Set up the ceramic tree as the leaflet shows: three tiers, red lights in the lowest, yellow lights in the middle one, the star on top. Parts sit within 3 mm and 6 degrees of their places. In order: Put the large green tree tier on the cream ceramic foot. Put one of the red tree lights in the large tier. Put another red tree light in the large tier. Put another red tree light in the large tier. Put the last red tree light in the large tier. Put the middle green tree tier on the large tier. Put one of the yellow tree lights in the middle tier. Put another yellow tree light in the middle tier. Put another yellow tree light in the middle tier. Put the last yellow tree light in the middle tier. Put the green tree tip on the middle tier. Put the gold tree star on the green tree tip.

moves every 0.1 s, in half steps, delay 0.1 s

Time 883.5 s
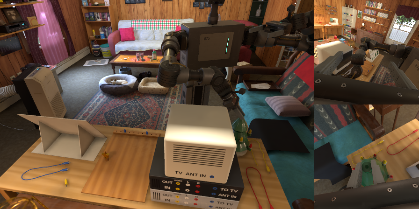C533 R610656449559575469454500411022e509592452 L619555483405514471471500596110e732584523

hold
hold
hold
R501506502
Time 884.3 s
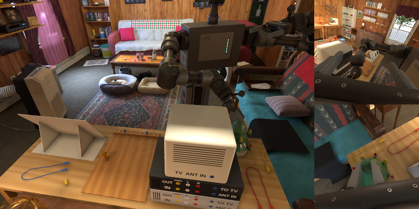C533 R610660449559575471455500411022e509594452 L619555483405514471471500596110e732584523

hold
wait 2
R500500500
R500502500500500500520
hold
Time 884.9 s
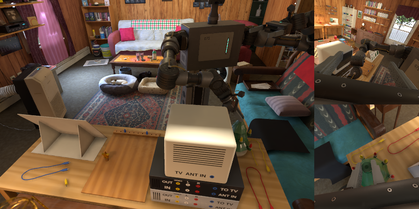C533 R610660449559575470455500411022e508595452 L619555483405514471471500596110e732584523

hold
hold
R500490500
R498474501
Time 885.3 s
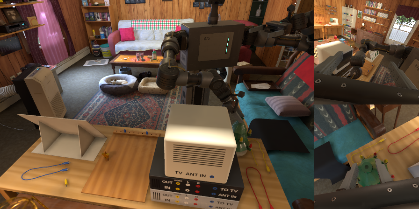C533 R610660449559575470455500411042e508594452 L619555483405514471471500596110e732584523

R480466498500508500500
R450472494501522502500e480462496
R422486492502534499500e468470503
R409500490502540499500
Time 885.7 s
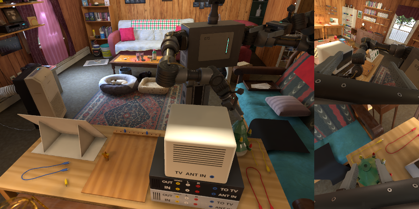C533 R604655449556575466448500415042e505588452 L619555483405513471471500596110e732584523

R403512490502544499500
R402514488502544499500
R400516488502544501500
R401516490502544501500
